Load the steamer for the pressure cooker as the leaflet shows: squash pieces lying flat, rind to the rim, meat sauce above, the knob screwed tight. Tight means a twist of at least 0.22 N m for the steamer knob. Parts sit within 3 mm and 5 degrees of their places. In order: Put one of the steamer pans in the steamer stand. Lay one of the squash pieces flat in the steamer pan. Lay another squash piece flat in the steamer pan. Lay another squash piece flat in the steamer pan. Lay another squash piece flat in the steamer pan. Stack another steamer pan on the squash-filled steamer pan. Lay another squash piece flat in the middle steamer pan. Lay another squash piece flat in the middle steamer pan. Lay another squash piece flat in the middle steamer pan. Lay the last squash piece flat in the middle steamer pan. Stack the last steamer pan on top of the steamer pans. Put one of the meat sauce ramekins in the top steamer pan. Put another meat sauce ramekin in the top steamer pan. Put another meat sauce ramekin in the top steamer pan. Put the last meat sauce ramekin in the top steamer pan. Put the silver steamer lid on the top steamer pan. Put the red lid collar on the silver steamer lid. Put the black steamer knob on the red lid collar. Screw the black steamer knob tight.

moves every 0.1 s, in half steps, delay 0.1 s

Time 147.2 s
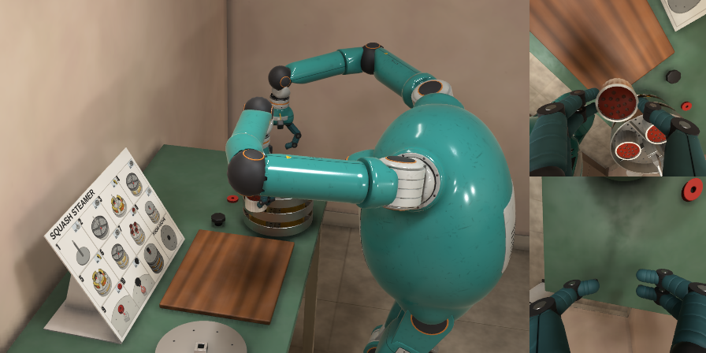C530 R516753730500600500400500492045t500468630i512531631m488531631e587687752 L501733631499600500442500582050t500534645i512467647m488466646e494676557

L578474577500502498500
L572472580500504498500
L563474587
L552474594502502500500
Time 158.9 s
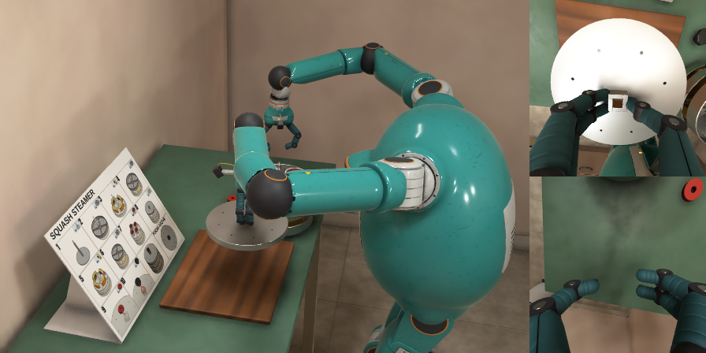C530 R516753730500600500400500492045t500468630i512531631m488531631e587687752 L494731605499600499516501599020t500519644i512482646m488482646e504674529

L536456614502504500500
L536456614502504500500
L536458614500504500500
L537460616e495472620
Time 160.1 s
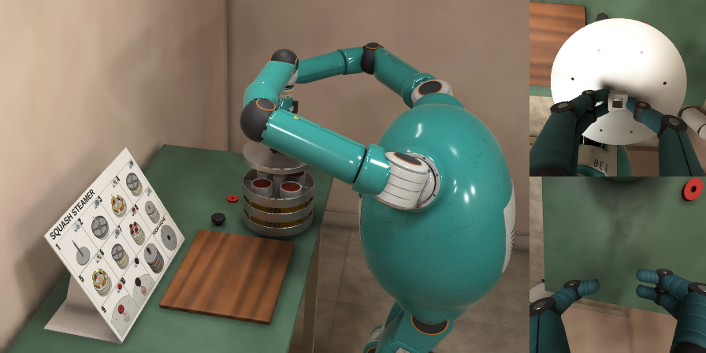C530 R516753730500600500400500492045t500468630i512531631m488531631e587687752 L515719667499600499521501598020t500519644i512482646m488482646e500666594

L500522500
L502510500
L502504500
hold
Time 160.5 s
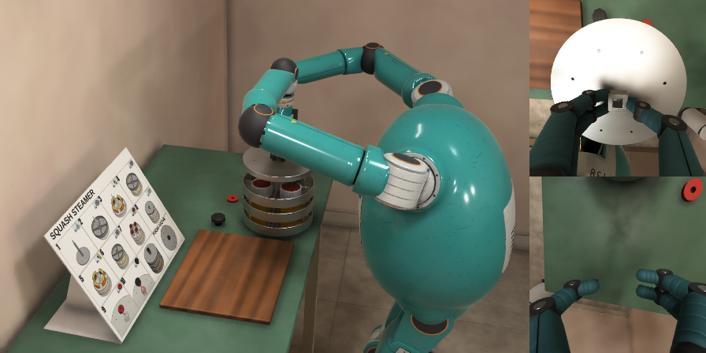C530 R516753730500600500400500492045t500468630i512531631m488531631e587687752 L515723667499600500521501598020t500519644i512482646m488482646e499670594

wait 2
L500500500
L500502500498500500500
L500506500
L500508500
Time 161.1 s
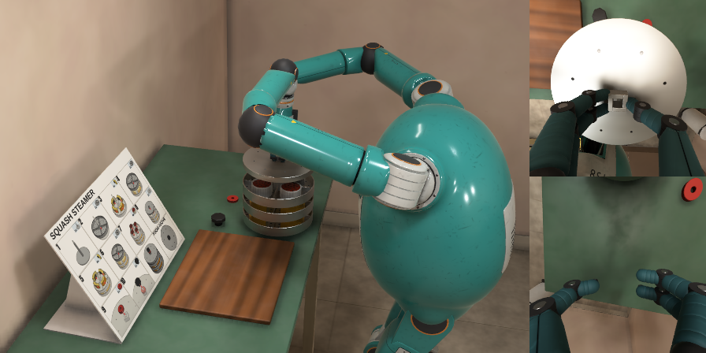C530 R516753730500600500400500492045t500468630i512531631m488531631e587687752 L515724667499600499521501598020t500519644i512482646m488482646e499670595

L500510500
L500510500
L500510500
L500510500t500477490i500520492m500521492
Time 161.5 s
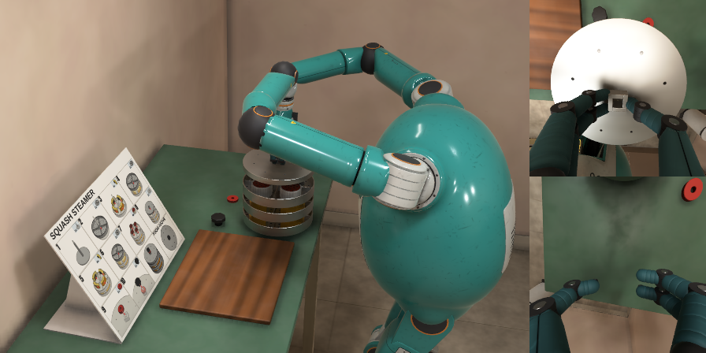C530 R516753730500600500400500492045t500468630i512531631m488531631e587687752 L515726667499600499521501598020t500519644i512482646m488482646e499671595

hold
hold
hold
L500506500t500476489i500519493
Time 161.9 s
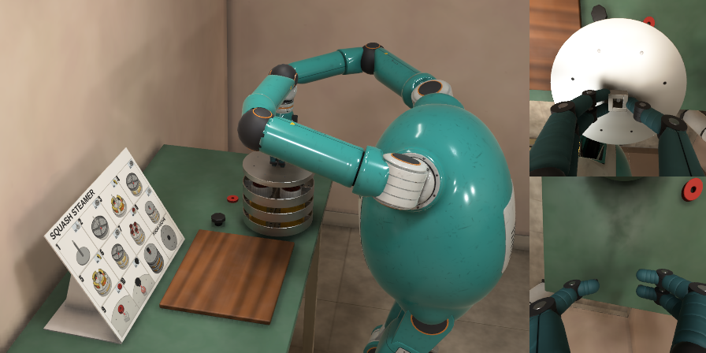C530 R516753730500600500400500492045t500468630i512531631m488531631e587687752 L515727667499600499521501598020t500519645i512482646m488482646e499672595

L500518500
L500528500
L500528500
L500524500
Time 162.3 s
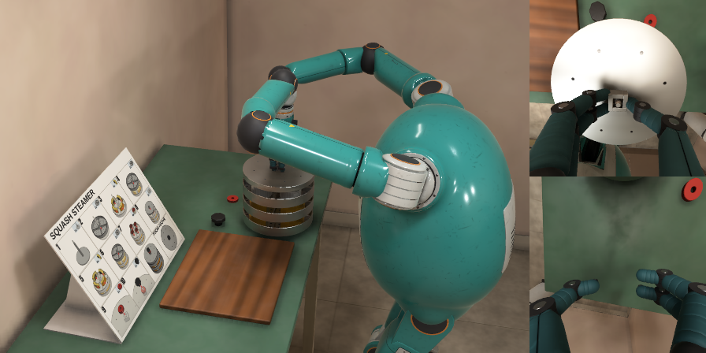C530 R516753730500600500400500492045t500468630i512531631m488531631e587687752 L515732667499600499521501598020t500519645i512482646m488482646e499674595

L502518500
L500512500
L500504500
hold
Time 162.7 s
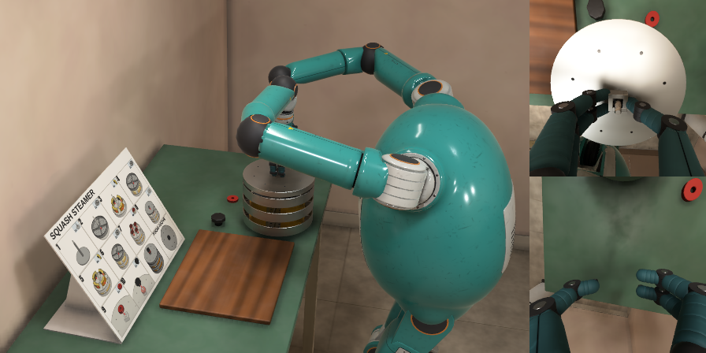C530 R516753730500600500400500492045t500468630i512531631m488531631e587687752 L515735667499600499521501598020t500519645i512482646m488482646e498676595

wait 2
R498490500 Lt500487495i500510496m500511496
R496482497 Lt500501500i500501500m500501500
R482486488 L500500500t500501500i500499500m500499500
R467500478 L500498500t500502500i500497500m500497500
